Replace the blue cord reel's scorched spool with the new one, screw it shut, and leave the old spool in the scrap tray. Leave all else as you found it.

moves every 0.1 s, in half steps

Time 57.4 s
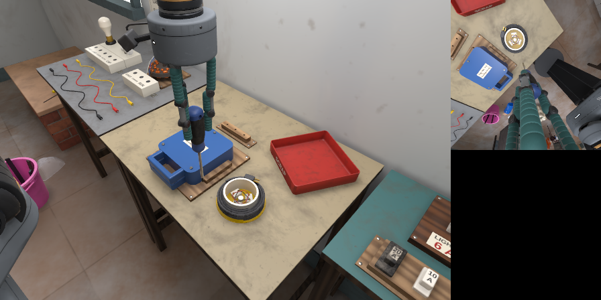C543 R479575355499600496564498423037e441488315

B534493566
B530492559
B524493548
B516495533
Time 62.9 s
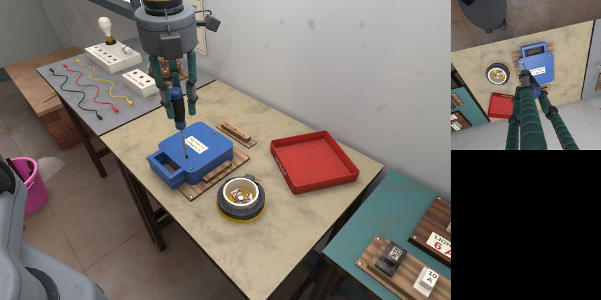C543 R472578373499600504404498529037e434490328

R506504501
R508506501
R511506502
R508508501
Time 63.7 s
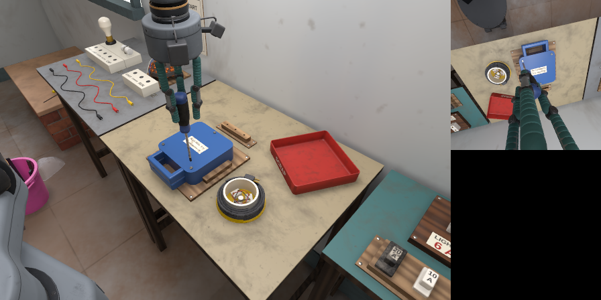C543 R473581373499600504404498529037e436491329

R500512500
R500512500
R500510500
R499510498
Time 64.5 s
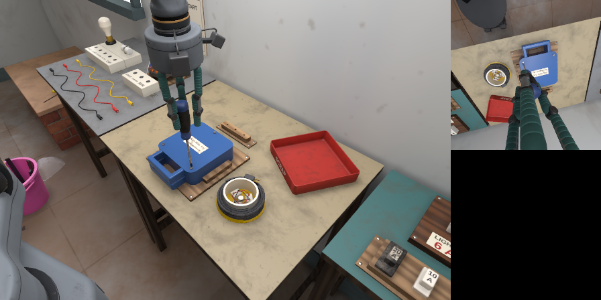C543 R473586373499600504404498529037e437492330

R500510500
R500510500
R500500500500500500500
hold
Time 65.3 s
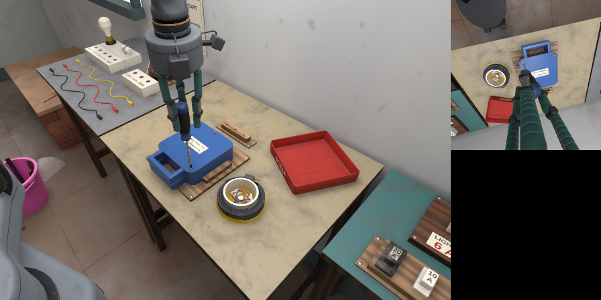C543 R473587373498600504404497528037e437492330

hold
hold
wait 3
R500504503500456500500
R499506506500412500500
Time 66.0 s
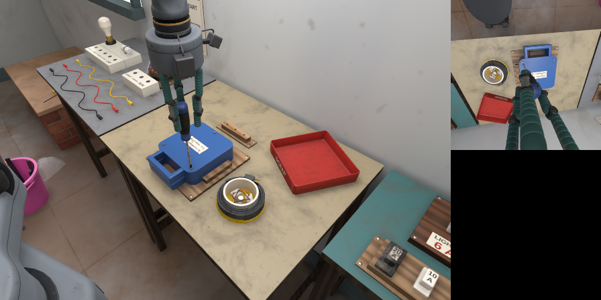C543 R473587373498600504400498507037e438492331

R498506507500396500500
R496506505500392500500
R495506504503392500500
R495506504501392502500
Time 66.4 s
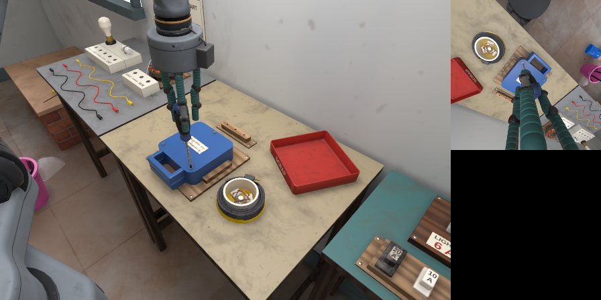C543 R473587375497600501425498434037e440492332

R495504504501392502500
R494504502501392502500
R493504500501394502500
R493504500500394500500
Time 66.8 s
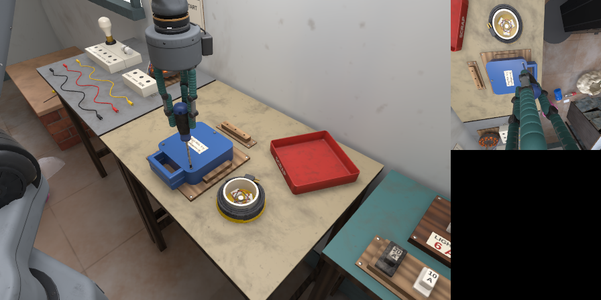C543 R472587375497600499495498400037e441491334

R493504498500394500500
R493504498500394503500
R495504496500392503500
R496504495498392501500
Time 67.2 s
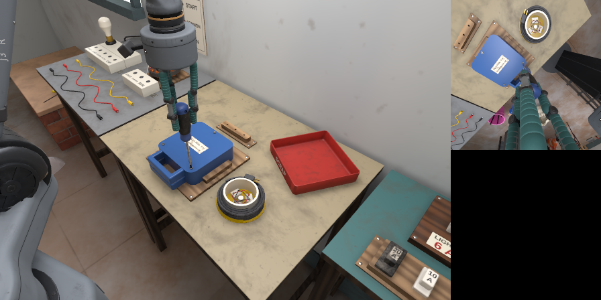C543 R470587375499600497568498427037e441490333

R495504494498392501500e493498498
R495504494498394501500
R497504492498394501500
R500504493498392501500
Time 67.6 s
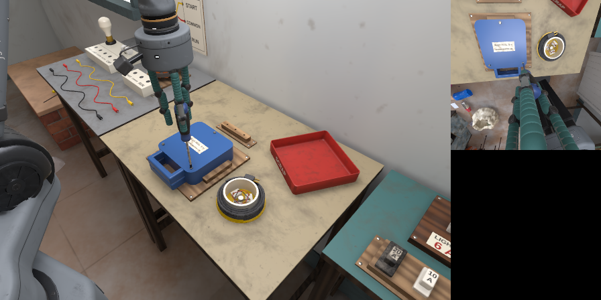C543 R470587374503600498600497497037e439489332

R502504493498392501500
R502504493498392501500
R502504493498394501500
R504504495498392501500
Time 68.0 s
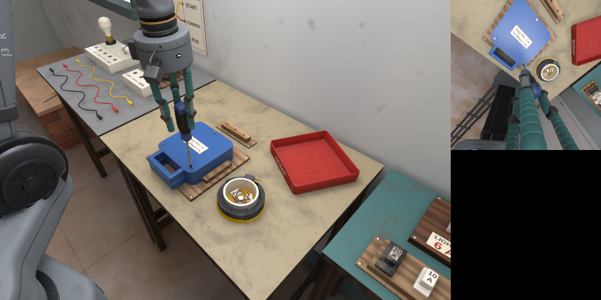C543 R470587372504600500572497570037e441487328

R505504496498392501500
R505502496500402500500
R502494496499446498500
R499488498497500500500
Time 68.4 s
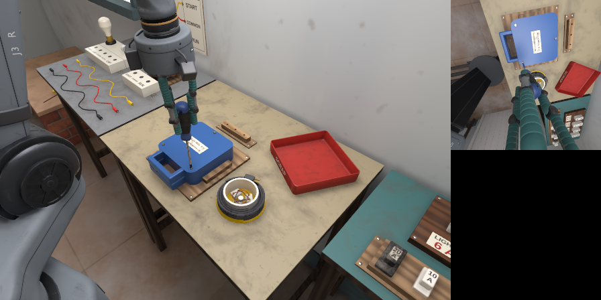C543 R471586372504600502527497596037e443486326

R497488502497552500500
R495494504500592500500
R496498505499610498500e483506517
R496500505499614498500
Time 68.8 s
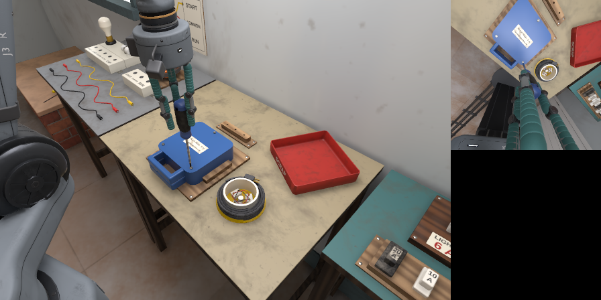C543 R470585372503600498582498557037e440486328

R495502506499614498500
R499502506500614500500
R502500506500614500500
R502500506500614500500
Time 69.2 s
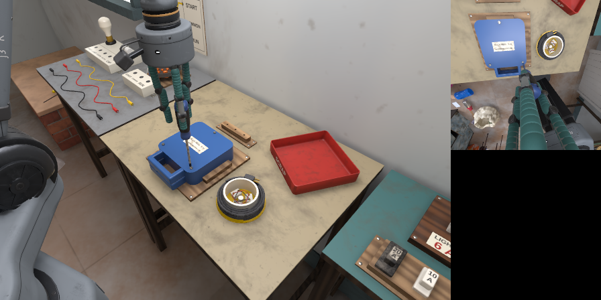C543 R470585374501600496597498476037e440488331

R502500506499612498500
R502500506499614498500
R504500505499614498500
R505500504500612500500
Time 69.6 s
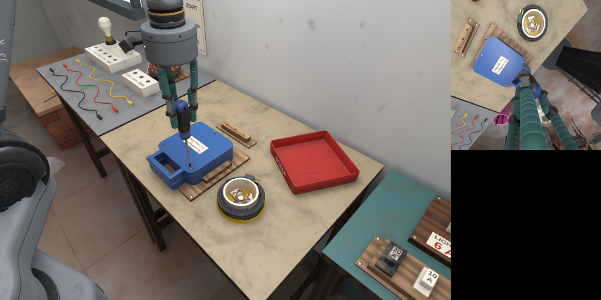C543 R471585375498600496545498411037e440490334

R506500501500612500500
R506500501499614498500
R506500498499614498500
R506498498499614498500
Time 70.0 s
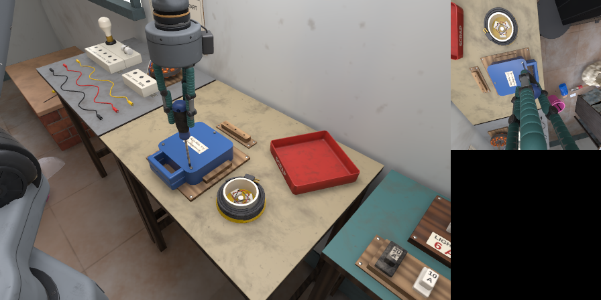C543 R472585375496600499463498407037e441491333

R506498498499614498500e489508495
R505500496499614498500
R501500494499614498500
R502500493499614498500
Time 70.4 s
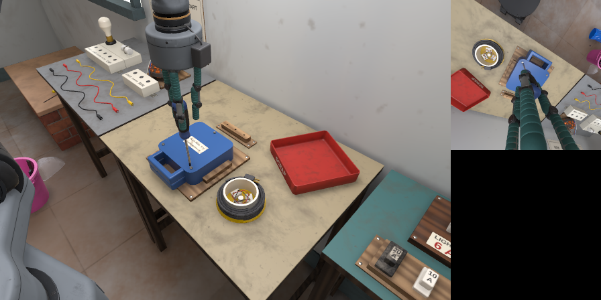C543 R473585374497600503405498468037e438492332

R502500493498614501500
R501500494498606501500
R500500497499566498500
R499500498499522498500
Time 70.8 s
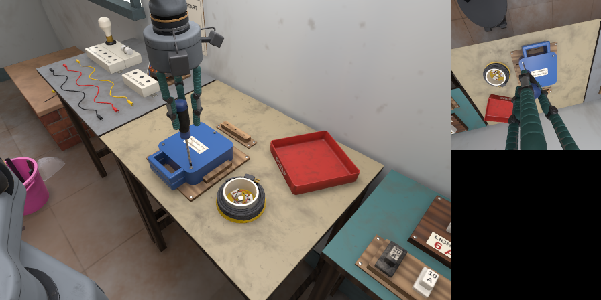C543 R473585373499600504404498528037e437492330

R499500498500504500500
hold
hold
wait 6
R501502502
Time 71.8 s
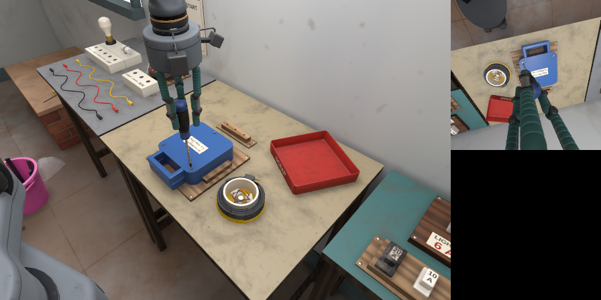C543 R473585373499600504404498529037e436492330

R501506502
R500508500
R499508498
R500506500
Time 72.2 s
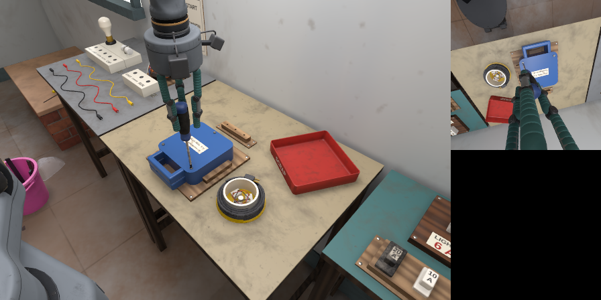C543 R473587373499600504404498529037e437492330

hold
hold
hold
hold
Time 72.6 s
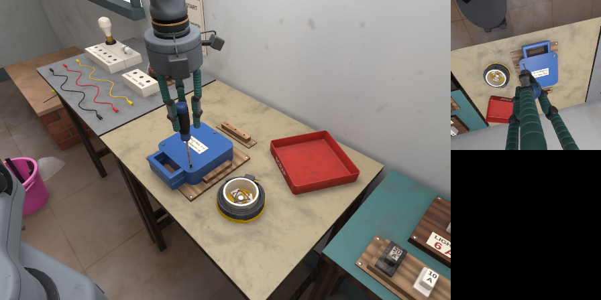C543 R473587373499600504404498529037e437492330

hold
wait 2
R500504503500456500500
R499506506500412500500
R499506506500394500500
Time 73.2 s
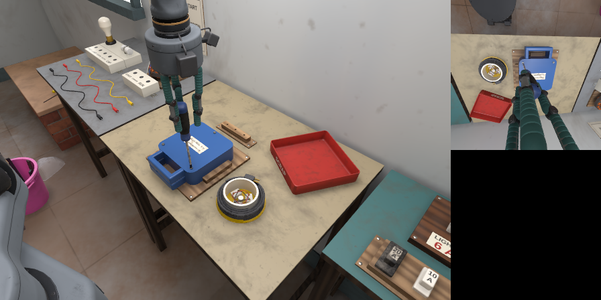C543 R473587374498600503400498497037e438492331

R498506504501392502500
R498506504501394502500
R495506504501394502500
R494506502501394502500
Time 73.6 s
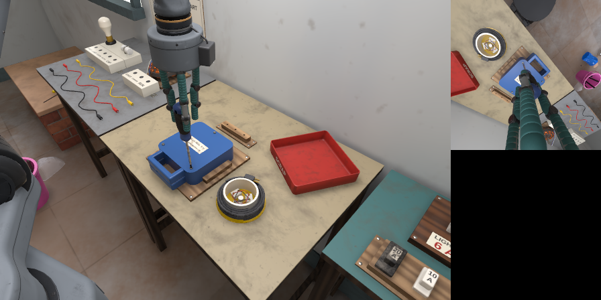C543 R473587375496600501432498427037e440492333

R494506502501392502500
R493506500501394502500
R493506500500394500500e496502505
R492506499500392500500
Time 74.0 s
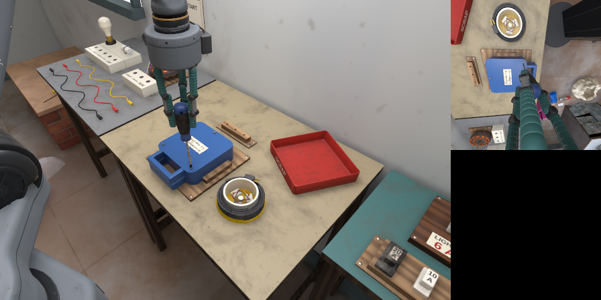C543 R471587375497600498505498400037e440491334

R493506498500392500500
R495506496500392503500
R496506495500392503500
R496506495498392501500
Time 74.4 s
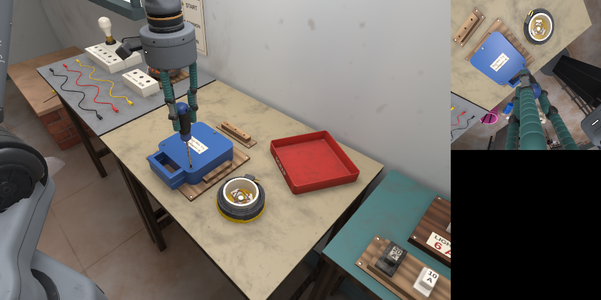C543 R470587374500600497575498434037e440490333

R495506494498394501500
R498506494498392501500
R500506493498392501500
R501506492498392501500
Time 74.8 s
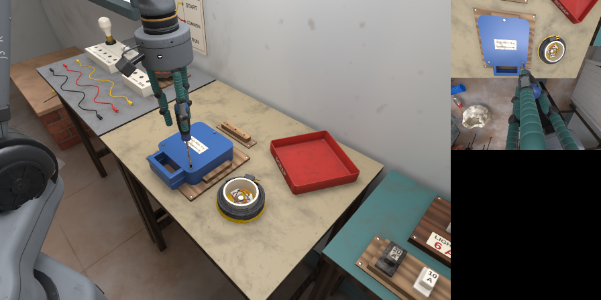C543 R470587373503600498600497508037e440488331

R502506493498394501500e501494492
R504506495498394501500
R504506495498394501500
R504506495500394500500
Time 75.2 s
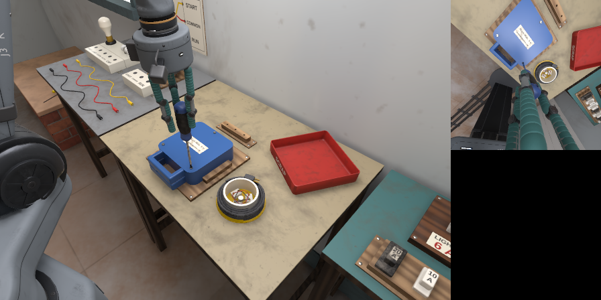C543 R470587372504600500564497577037e441487328

R505504496500402500500
R503496498497444500500
R500488500497498500500
R497488500497554500500
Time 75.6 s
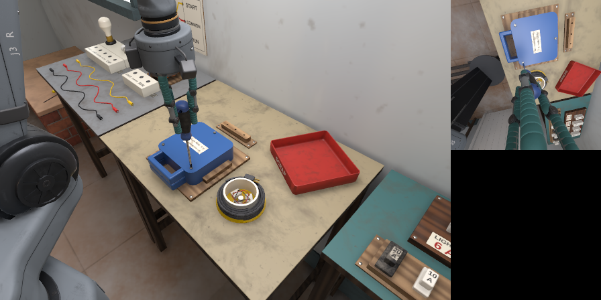C543 R471586372503600501529498596037e442486326

R494494502500592500500
R495500504500610500500
R496502505499614498500
R498500507499614498500
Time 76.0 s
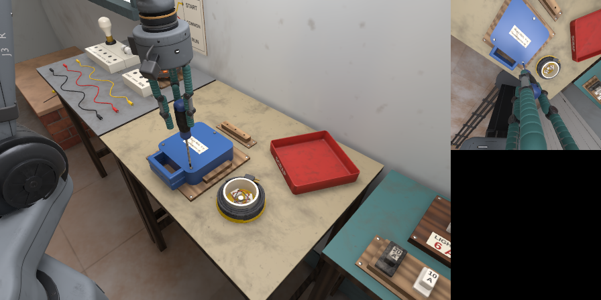C543 R470585373503600498587498549037e440487329

R498500507500614500500e490510517
R499500506500612500500
R501500504499614498500
R504500505499614498500
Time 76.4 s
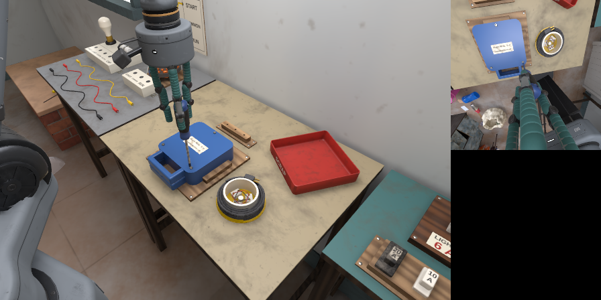C543 R470585374501600496594498466037e439489332

R505500506499614498500
R504500505500614500500
R505500504500612500500
R506500501500614500500
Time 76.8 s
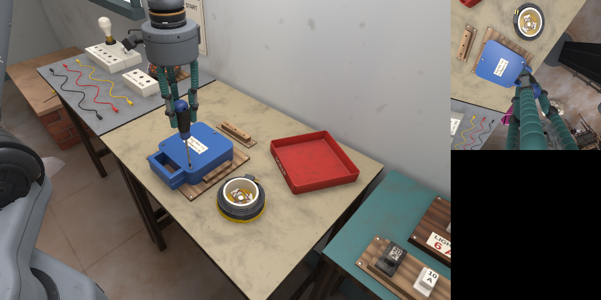C543 R471585375497600497536498407037e440491333

R506500501499616498500
R506500501499614498500
R504500499499614498500
R506500495499612498500
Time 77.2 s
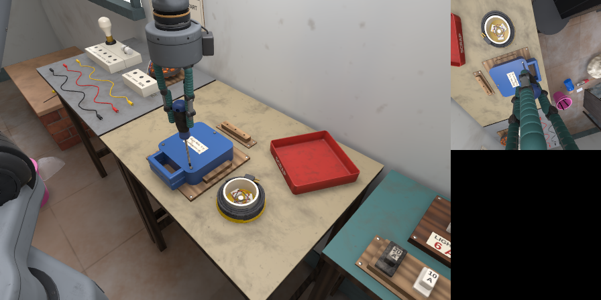C543 R472585375496600500453498412037e440491333

R505500496500614500500
R504500495498614501500
R502500493497614500500
R501500494497614500500
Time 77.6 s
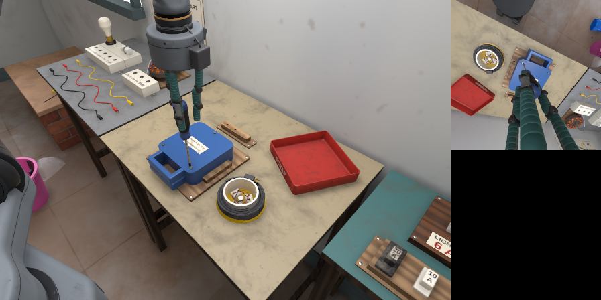C543 R473585374497600503402498478037e438492331

R499500496499606498500e482506493
R500502497499568498500
R499506498
R502508499
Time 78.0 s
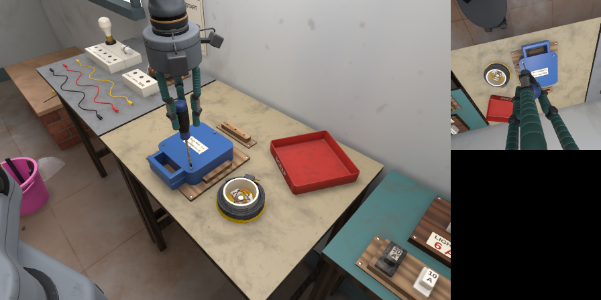C543 R473586373499600504404498529037e436493330

R502508499
R500506500
R498504501500500500500
hold
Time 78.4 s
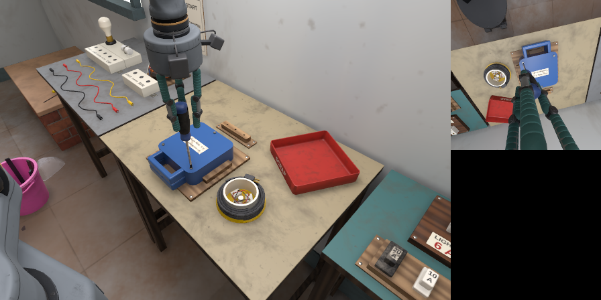C543 R473587373499600504404498529037e436493331

hold
hold
R500504500
hold
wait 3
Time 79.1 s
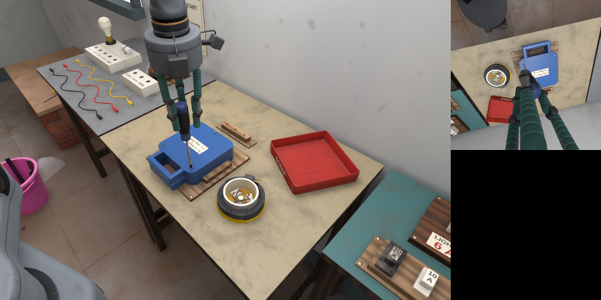C543 R473587373499600503404498529037e437493331

R500506503500456500500
R501506504500412500500
R499506506501394502500
R498506504501392502500
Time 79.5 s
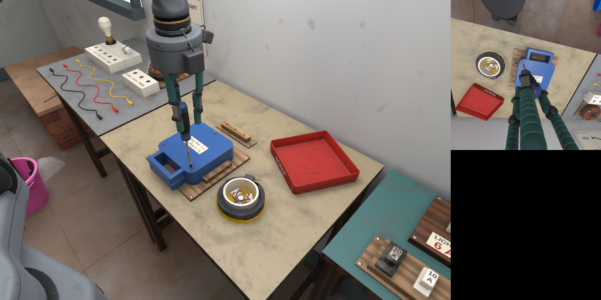C543 R473587374497600502402498478037e438492332

R495506504503392500500
R495506504500392500500
R495506504500392500500
R495506504501392502500
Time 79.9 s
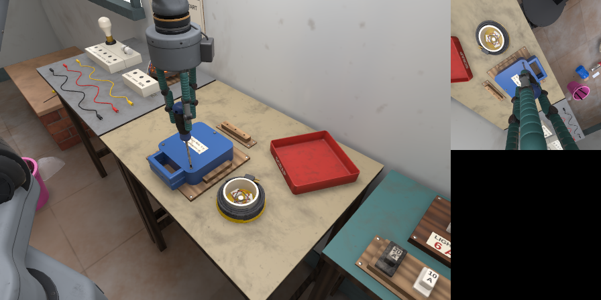C543 R472587375497600500448498415037e440492333

R494506502501392502500
R493506500501392502500
R492506499501392502500
R493506498501390502500e496500501
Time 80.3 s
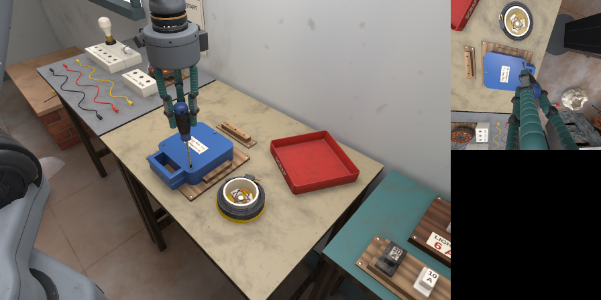C543 R471587375498600498524498403037e440491333

R495506496500390503500
R495506496498392501500
R494506495498392501500
R497506492498392501500
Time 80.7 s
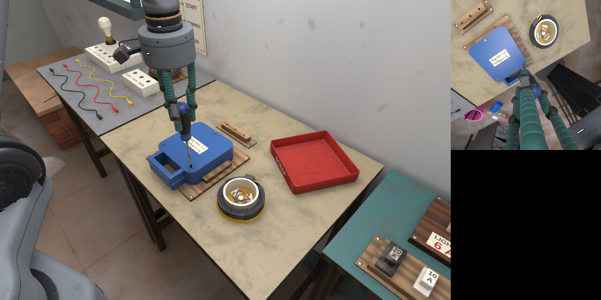C543 R470587374501600497586498449037e439490333

R497506492500392503500
R500506493498392501500
R501506494498394501500
R502506493498392501500
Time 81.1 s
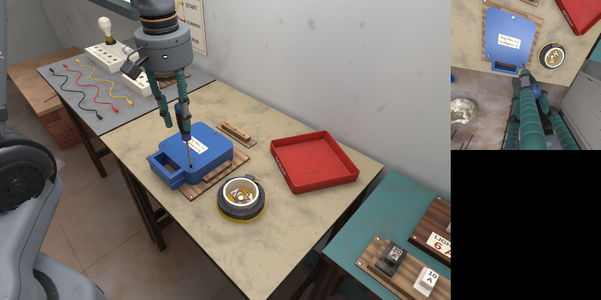C543 R470587373503600499597497526037e439488330

R502506493498390501500
R502506493498390501500
R504504495497392500500
R505504496497400500500e506498495
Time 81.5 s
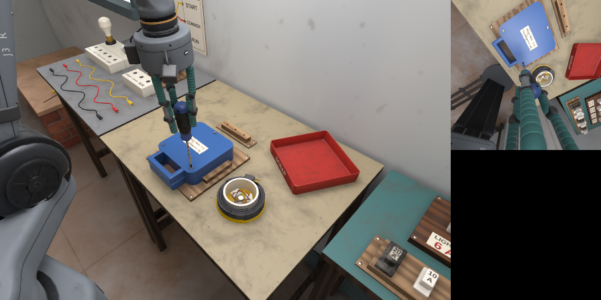C543 R471587372504600501548497588037e441486327

R503496498498444501500
R500488497497498500500
R497488500499554498500
R494494502499594498500
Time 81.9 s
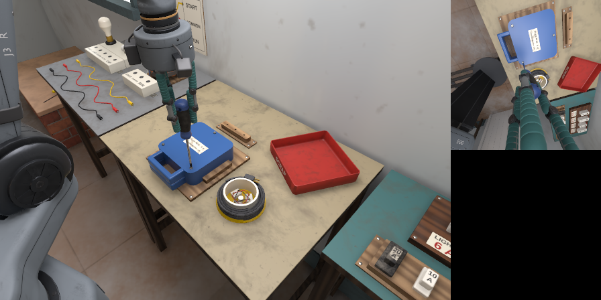C543 R471585372504600501542498591037e441486327

R494500505500610500500
R495502506500614500500
R498500507500614500500
R499500506500612500500
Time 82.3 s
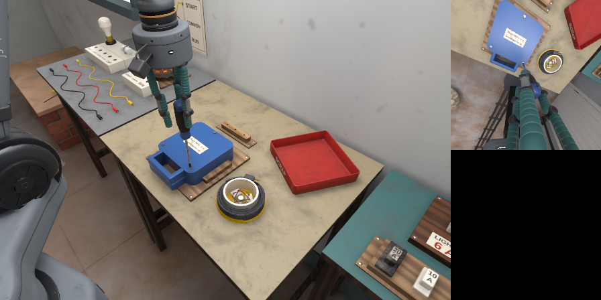C543 R470585373503600498596498529037e439487330

R500500507499614498500
R502500506499612498500
R502500506500614500500
R504500505500614500500
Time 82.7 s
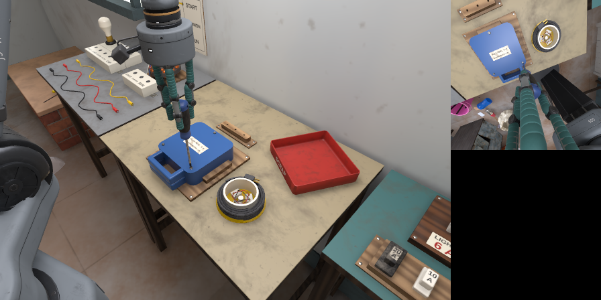C543 R470585374500600496585498447037e440489332

R505500504500614500500
R505500504499614498500
R504500502499614498500
R506500501499614498500e494510502
